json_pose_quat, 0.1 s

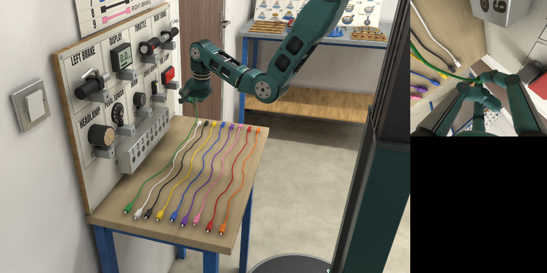R 526 -225 943, 43 -51 -75, 47 -59 66, 21, tips 0 28 104, 11 6 148, -13 8 149. Base. Camera 116 970 1511, 25 -83 -50, -96 -29 0
{"arm": {"position": [0.526, -0.225, 0.943], "rotation": [0.331, 0.882, 0.313, 0.124], "gripper": 0.021, "thumb": [0.000, 0.028, 0.104], "index": [0.011, 0.006, 0.148], "middle": [-0.013, 0.008, 0.149]}, "base": [0.000, 0.000, 0.000]}

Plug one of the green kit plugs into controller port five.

{"arm": {"position": [0.520, -0.195, 0.967], "rotation": [0.345, 0.844, 0.374, 0.170], "gripper": 0.006, "index": [-0.001, 0.000, 0.141], "middle": [-0.001, 0.000, 0.142]}, "base": [0.000, 0.000, 0.001]}
